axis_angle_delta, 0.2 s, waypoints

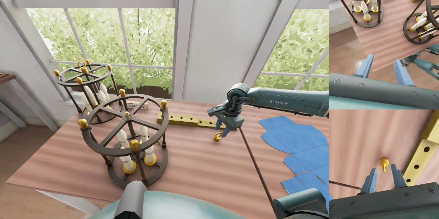R 411 -349 68, -1 0 -100, 98 19 -1, 35. L 452 433 355, 25 -35 -90, -82 -57 0, 51. Base. Camera 112 -17 518, 74 -16 -66, -21 -98 0

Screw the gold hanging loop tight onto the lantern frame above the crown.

right position: 0.0 0.1 -2.6; rotation: 0.44 -0.80 0.41 0.1
left position: 0.0 0.0 0.0
base: 0.0 0.0 0.0
